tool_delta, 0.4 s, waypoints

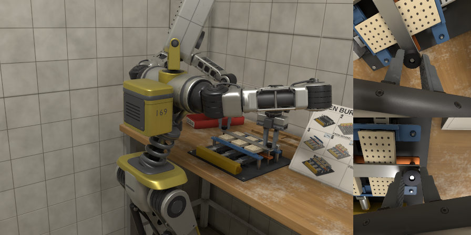R 388 506 1326, 0 100 0, 79 0 -62, 26. L 233 505 1530, 0 100 0, -100 0 3, 27. Base. Camera 602, 1 29 96, 100 -3 0

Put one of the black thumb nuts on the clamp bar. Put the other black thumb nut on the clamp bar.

R499501501500500603474 L500500502500500603474 B500500500
